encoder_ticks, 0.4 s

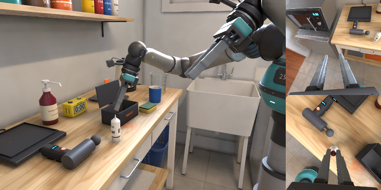R joints 29 57 -14 100 -125 92 24, 455 -382 1053, 36 -5 -93, -16 -99 -1, 14. L joints 83 20 -58 132 -123 115 64, 384 -12 1249, 67 -17 -72, -40 -90 -16, 30. Torso joints 365. Camera 667 371 1341, -38 -88 -30, -92 39 1
2378,2702,1888,3184,624,3097,2324,14,2991,2270,1390,3545,644,3359,2778,30,365

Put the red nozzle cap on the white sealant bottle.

2380,2700,1885,3175,623,3091,2315,11,2991,2270,1390,3545,644,3359,2778,30,365
